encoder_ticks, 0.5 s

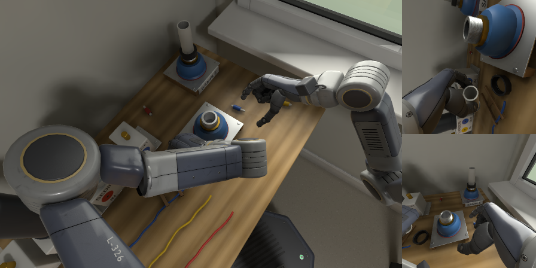R joints 64 24 -62 128 39 -86 42, 429 -130 151, 7 58 -81, 99 -13 0, 49, tips 15 3 124, 15 91 126, 7 43 75, -10 41 66, -21 39 60. L joints 1 95 -120 104 58 -106 92, 423 108 92, 2 67 -74, -100 1 -2, 32, tips 15 -20 124, 24 -66 125, 7 -67 126, -9 -40 59, -21 -40 53. Torso joints 594. Base. Camera 226 90 654, 38 -13 -91, -49 -87 -9
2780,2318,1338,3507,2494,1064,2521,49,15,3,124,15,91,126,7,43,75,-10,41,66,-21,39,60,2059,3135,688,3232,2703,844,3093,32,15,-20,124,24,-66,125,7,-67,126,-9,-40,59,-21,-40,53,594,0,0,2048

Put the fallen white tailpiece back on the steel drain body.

2777,2322,1340,3507,2496,1062,2526,49,15,3,124,15,91,125,7,44,74,-10,41,66,-21,39,60,2251,3183,787,3369,2671,989,3140,17,16,-32,122,23,-60,124,6,-59,123,-10,-42,57,-21,-41,52,593,0,0,2048
